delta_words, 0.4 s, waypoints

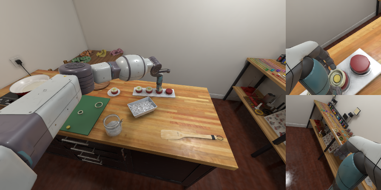R 644 218 147, 0 100 0, 85 0 53, 119, tips 21 -14 152, 30 130 154, 6 130 155. L 134 557 739, 6 99 -15, -27 -13 -95, 47, tips 21 -22 153, 30 -92 154, 5 -87 155. Base. Head 12 41. Camera 1525, 0 66 75, 100 0 0

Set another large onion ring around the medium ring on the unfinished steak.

R up 1 tipaway 1t500500500 L right 1 down 4 near 4 tipaway 6 tipleft 2 close 14t500496499i500503500m500501499 B500500500
